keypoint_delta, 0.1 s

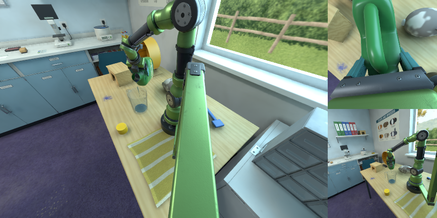R -148 335 664, 7 86 50, 99 0 -13, 80. Camera 549, 0 71 71, 100 0 0

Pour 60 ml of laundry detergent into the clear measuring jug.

R500491497509496504491497507
